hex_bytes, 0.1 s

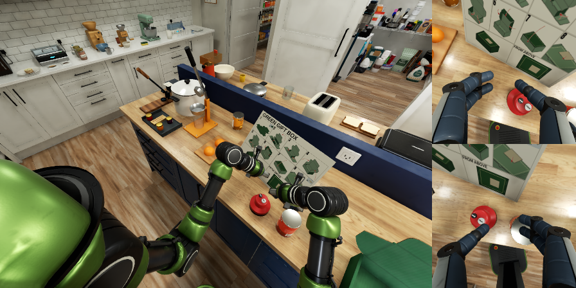R 264 632 325, 19 93 33, 87 0 -50, 50, tips 0 -34 146, 12 33 147, -12 33 147. L 172 622 459, 31 82 48, 84 0 -55, 36, tips 0 27 145, 12 -26 146, -12 -26 146. Base. Head 25 45. Camera 1718, 0 71 71, 100 0 0

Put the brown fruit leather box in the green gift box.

8008008008008008009A0800800800800800800800800800800800800800800800B718008008008008008008008008008CA965867800800
